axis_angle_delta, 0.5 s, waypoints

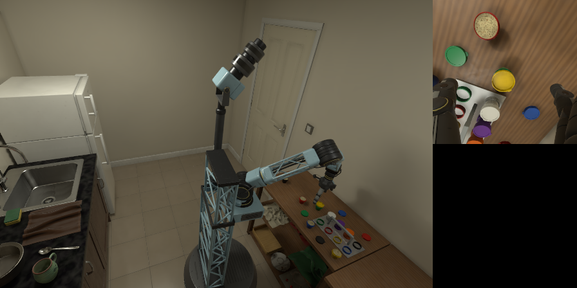R 743 22 130, 1 0 -100, 88 47 1, 152, tips 0 -92 176, 30 123 159, 0 89 178, -30 124 157. Base. Camera -406 -870 1261, 25 81 -53, 96 -25 7

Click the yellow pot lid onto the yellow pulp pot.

position: -0.1 0.4 -0.4; rotation: -0.91 -0.39 -0.11 11.9; gripper: 12.3; thumb: 0.0 1.7 -0.1; index: 0.0 0.2 -0.2; middle: 0.0 -1.9 -0.1; ring: 0.0 0.0 0.0
